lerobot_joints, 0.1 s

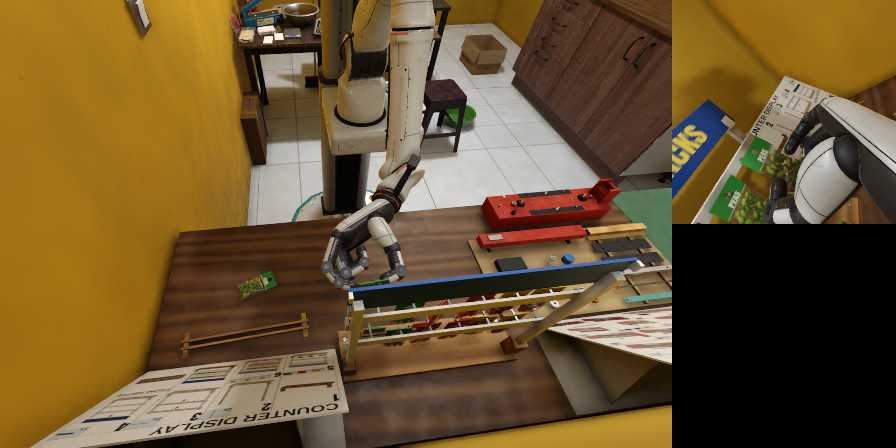R joints -3 31 129 64 -77 93, 714 -107 239, 98 3 -19, 3 -100 -2, 25, tips 24 34 155, 24 96 157, 9 64 89, -14 61 80, -31 60 72. Torso joints 573. Base. Camera 940 -200 743, -60 9 -79, 13 99 1
{"j1.pos": -2.6, "j2.pos": 31.3, "j3.pos": 128.9, "j4.pos": 64.0, "j5.pos": -77.4, "j6.pos": 93.0, "grip.pos": 18, "thumb_x.pos": 23.9, "thumb_y.pos": 33.9, "thumb_z.pos": 154.8, "index_x.pos": 23.9, "index_y.pos": 96.3, "index_z.pos": 157.0, "middle_x.pos": 9.1, "middle_y.pos": 63.8, "middle_z.pos": 89.2, "ring_x.pos": -14.2, "ring_y.pos": 60.5, "ring_z.pos": 79.9, "little_x.pos": -31.3, "little_y.pos": 59.9, "little_z.pos": 72.1, "t1.pos": 573.5, "forward.pos": 0.0, "left.pos": 0.0, "turn_left.pos": 0.0}

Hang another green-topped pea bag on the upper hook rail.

{"j1.pos": -3.9, "j2.pos": 29.3, "j3.pos": 128.0, "j4.pos": 68.5, "j5.pos": -72.6, "j6.pos": 84.5, "grip.pos": 7, "thumb_x.pos": 24.2, "thumb_y.pos": 39.7, "thumb_z.pos": 153.2, "index_x.pos": 24.9, "index_y.pos": 89.4, "index_z.pos": 154.9, "middle_x.pos": 9.1, "middle_y.pos": 63.4, "middle_z.pos": 89.4, "ring_x.pos": -14.6, "ring_y.pos": 60.5, "ring_z.pos": 80.0, "little_x.pos": -30.7, "little_y.pos": 59.9, "little_z.pos": 71.9, "t1.pos": 573.5, "forward.pos": 0.0, "left.pos": -0.1, "turn_left.pos": 0.0}
